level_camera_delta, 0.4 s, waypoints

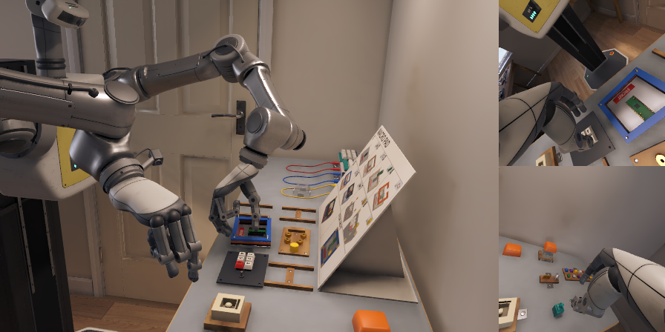R -89 317 508, 28 94 -18, 66 -32 -68, 19, tips 15 26 134, 16 76 136, 7 47 80, -11 44 71. L -9 406 833, 25 94 -24, 96 -27 -8, 47, tips 13 -19 135, 26 -83 135, 7 -83 136, -11 -44 71. Base. Camera 481, 1 30 95, 100 -2 0

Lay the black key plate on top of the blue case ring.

R500500499500500500499t500499500i500500500m500500500r500500500 L509506450497503499501t500500500i500500500m500500500r500500500 B500500500
